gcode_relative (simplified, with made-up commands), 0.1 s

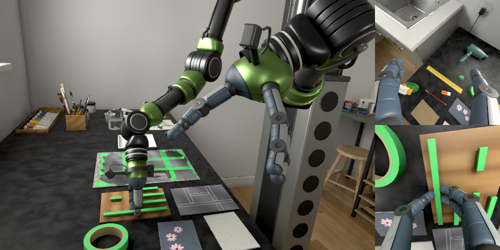R 447 101 26, 0 -1 -100, 0 -100 1, 9, tips 0 -14 146, 12 12 148, -12 12 148. L 376 480 367, 58 40 -71, 57 -82 0, 126, tips 0 75 145, 12 -74 147, -12 -74 147. Base. Camera 501 760 486, -26 -92 -29, -96 26 6

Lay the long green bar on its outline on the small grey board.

T1 G91 G1 X0.2 Y-0.2 Z0.8 A0.0 B0.0 C0.0 S0.0
T1 M100 (thumb) 0.0 1.3 -0.2
T1 M100 (index) 0.0 -1.1 0.2
T1 M100 (middle) 0.0 -1.1 0.2
